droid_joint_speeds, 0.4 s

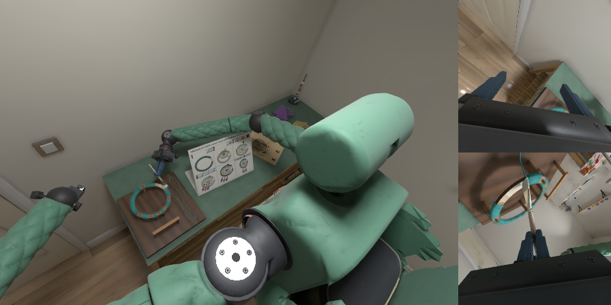R joints 63 18 -92 76 140 -66 109, 672 180 181, -63 69 -36, -77 -47 44, 8. L joints 86 83 -110 118 50 -51 85, 668 540 258, 49 7 -87, 50 -84 21, 110. Torso joints 921. Base. Camera 62 371 1130, 43 -49 -76, -61 -78 16

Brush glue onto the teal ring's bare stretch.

[0.00, -0.01, 0.00, -0.03, 0.00, -0.01, 0.00, 1.00, 0.00, 0.00, 0.00, 0.00, 0.00, 0.00, 0.00, 0.00, 0.000, 0.000, 0.000, 0.000]
